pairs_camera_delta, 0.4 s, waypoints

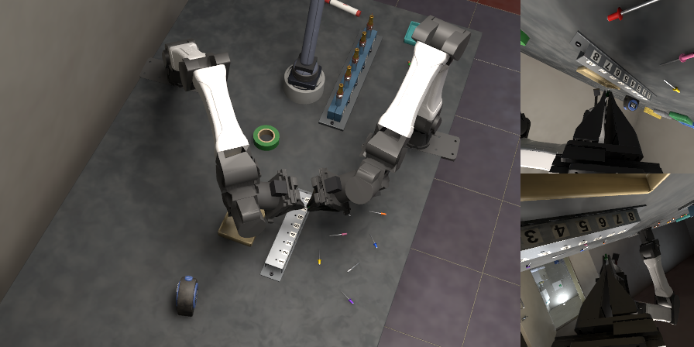R 83 71 1870, 87 7 49, -15 -91 39, 1. L 113 73 1885, -82 32 47, 15 92 -36, 6. Camera 1656, 3 -56 -83

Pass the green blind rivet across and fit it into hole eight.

R: position x=+0 y=+0 z=+0 rotation rx=+0.1 ry=+0.0 rz=+0.0 grip=-1 | L: position x=+0 y=-1 z=+1 rotation rx=+0.1 ry=-0.4 rz=+0.4 grip=+40
